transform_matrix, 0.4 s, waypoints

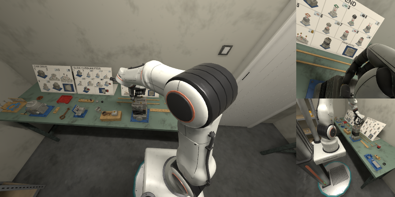R 532 291 1032, -15 6 -99, 91 -38 -17, 0, tips 25 55 154, 27 77 157, 9 64 90, -15 61 80, -31 59 72. Base. Head 3 49. Camera 19 162 1634, 65 3 -76, 5 -100 0
matrix: 0.381 0.912 -0.154 0.532 0.925 -0.375 0.062 0.291 -0.001 -0.166 -0.986 1.032; gripper: 0.000; thumb: 0.025 0.055 0.154; index: 0.027 0.077 0.157; middle: 0.009 0.064 0.090; ring: -0.015 0.061 0.080; little: -0.031 0.059 0.072
base: 0.000 0.000 0.000
head: 0.053 0.862

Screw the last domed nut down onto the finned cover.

matrix: 0.858 0.514 0.005 0.532 0.514 -0.857 -0.025 0.291 -0.008 0.024 -1.000 1.030; thumb: 0.026 0.065 0.150; index: 0.028 0.068 0.151; middle: 0.009 0.063 0.090; little: -0.030 0.058 0.074
